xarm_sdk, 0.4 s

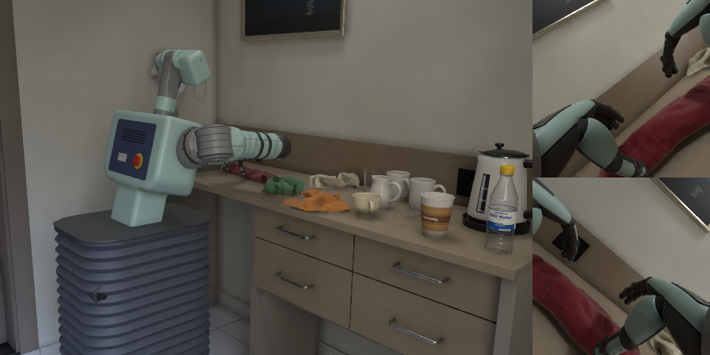R 566 102 897, 62 9 -78, 78 -10 61, 71, tips 13 -3 105, 18 81 105, 3 81 105. L 589 234 892, 57 -27 -78, -78 13 -61, 63, tips 12 -1 105, 18 -77 105, 3 -77 106. Base. Camera -797 -1386 1259, 68 70 -20, 72 -70 2
right.set_servo_cartesian([565.8, 101.7, 896.9, 141.9, -7.8, 88.7])
right.set_gripper_position(748)
right.move_thumb(12.8, -2.7, 104.6)
right.move_index(17.9, 80.7, 105.3)
right.move_middle(3.2, 80.9, 105.3)
left.set_servo_cartesian([589.2, 234.1, 891.5, -141.9, -7.9, -105.3])
left.set_gripper_position(668)
left.move_thumb(12.3, -1.2, 104.5)
left.move_index(17.8, -77.5, 105.4)
left.move_middle(3.1, -76.9, 105.7)
base.move(0.0, 0.0, 0.0)

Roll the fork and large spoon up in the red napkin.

right.set_servo_cartesian([568.8, 103.7, 880.6, 141.9, -7.9, 88.7])
right.move_thumb(12.9, -2.6, 104.6)
right.move_index(17.8, 80.9, 105.3)
right.move_middle(3.2, 81.1, 105.3)
left.set_servo_cartesian([592.8, 234.0, 878.9, -141.9, -7.9, -105.3])
left.move_thumb(12.4, -1.6, 104.5)
left.move_index(17.8, -77.1, 105.3)
left.move_middle(3.1, -77.1, 105.7)
base.move(-0.1, 0.0, 0.0)
